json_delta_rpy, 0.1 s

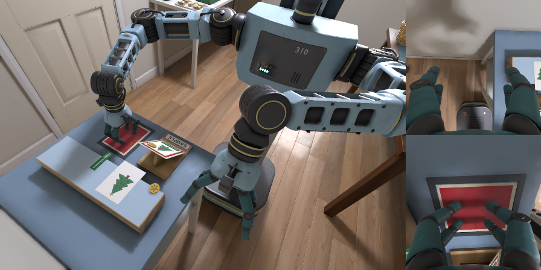R 447 -418 21, -2 1 -100, -100 9 2, 40, tips 19 -28 131, 19 28 131, -19 28 131, -19 -28 131. L 612 4 201, 45 -2 -89, -4 -100 0, 112, tips 19 66 131, 19 -66 131, -19 -66 131, -19 67 131. Base. Camera 784 18 605, -62 -24 -75, -45 89 9

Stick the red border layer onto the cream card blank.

{"right": {"position": {"x": 0.5, "y": 0.0, "z": -1.8}}}
